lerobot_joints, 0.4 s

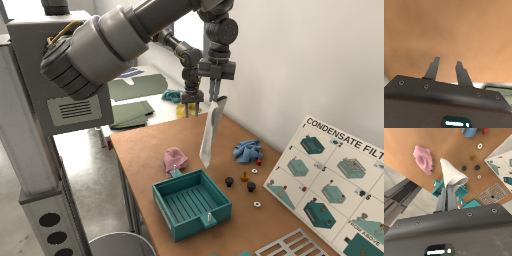R joints 125 20 -118 114 -63 29 -53, 455 -155 1150, -9 0 -100, 82 -57 -7, 2. L joints 92 23 -122 89 -59 3 55, 545 220 907, -1 0 -100, -98 17 1, 40. Torso joints 831. Base. Camera 81 -813 1454, 36 80 -48, 91 -41 0
{"right_j1.pos": 124.6, "right_j2.pos": 20.4, "right_j3.pos": -117.9, "right_j4.pos": 114.4, "right_j5.pos": -63.0, "right_j6.pos": 28.5, "right_j7.pos": -53.5, "right_grip.pos": 2, "left_j1.pos": 91.7, "left_j2.pos": 23.4, "left_j3.pos": -121.5, "left_j4.pos": 88.7, "left_j5.pos": -59.1, "left_j6.pos": 2.7, "left_j7.pos": 55.5, "left_grip.pos": 36, "t1.pos": 831.4, "forward.pos": 0.0, "left.pos": 0.0, "turn_left.pos": 0.0}

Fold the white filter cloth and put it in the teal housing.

{"right_j1.pos": 126.0, "right_j2.pos": 26.3, "right_j3.pos": -119.5, "right_j4.pos": 120.8, "right_j5.pos": -63.1, "right_j6.pos": 28.4, "right_j7.pos": -66.1, "right_grip.pos": 0, "left_j1.pos": 91.7, "left_j2.pos": 23.5, "left_j3.pos": -121.5, "left_j4.pos": 88.7, "left_j5.pos": -59.1, "left_j6.pos": 2.6, "left_j7.pos": 55.5, "left_grip.pos": 36, "t1.pos": 831.5, "forward.pos": 0.0, "left.pos": 0.0, "turn_left.pos": 0.0}
